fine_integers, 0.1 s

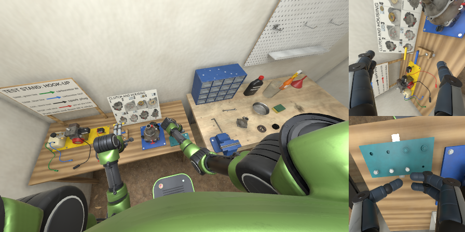R 483 -116 891, 0 0 -100, -1 100 0, 14, tips 0 -16 129, 12 14 130, -12 15 131. L 447 248 1147, 76 5 -64, -64 -5 -76, 126, tips 0 75 145, 12 -74 147, -12 -74 147. Base. Head -12 58. Camera 100 -14 1834, 52 -11 -85, -21 -98 0
48276,-11607,89107,-159,31404,-60,1398,0,-1638,12938,1152,1445,13037,-1151,1496,13067,44678,24755,114683,-17530,16355,-7613,12610,0,7518,14543,1151,-7407,14654,-1152,-7406,14655,0,0,0,-2081,10137

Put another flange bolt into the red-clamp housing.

48419,-11378,87240,-296,31414,-65,1361,0,-1642,12932,1151,1453,13030,-1151,1504,13060,44673,24769,114682,-17535,16354,-7620,12610,0,7519,14542,1151,-7410,14652,-1151,-7410,14652,-3,-5,0,-2085,10136
